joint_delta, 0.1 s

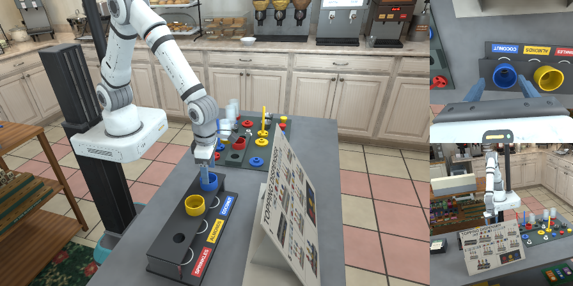R joints 22 30 110 1 41 -30, 523 -190 140, 0 1 -100, 12 -99 -1, 74. Torso joints 546. Base. Camera 799 -819 690, -31 78 -54, 94 33 -6

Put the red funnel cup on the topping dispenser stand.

R456471519500509532500 B500500500
